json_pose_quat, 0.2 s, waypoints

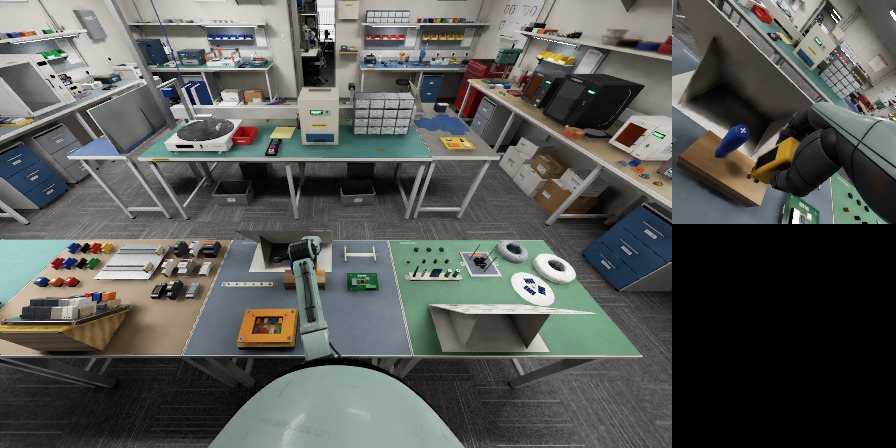R 684 108 198, 5 -9 -99, 100 0 5, 36, tips 17 26 149, 31 80 150, 8 83 149, -13 52 67. Base. Head 0 45. Camera 115 1 982, 71 0 -71, 0 -100 0
{"arm": {"position": [0.684, 0.108, 0.198], "rotation": [0.049, 0.706, 0.706, -0.015], "gripper": 0.036, "thumb": [0.017, 0.026, 0.149], "index": [0.031, 0.080, 0.150], "middle": [0.008, 0.083, 0.149], "ring": [-0.013, 0.052, 0.067]}, "base": [0.000, 0.000, 0.000], "head": [0.001, 0.785]}

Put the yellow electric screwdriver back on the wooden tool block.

{"arm": {"position": [0.682, 0.108, 0.195], "rotation": [0.049, 0.703, 0.710, -0.008], "gripper": 0.021, "thumb": [0.021, 0.054, 0.141], "index": [0.029, 0.067, 0.146], "middle": [0.007, 0.069, 0.145]}, "base": [-0.001, 0.000, 0.000], "head": [0.001, 0.787]}
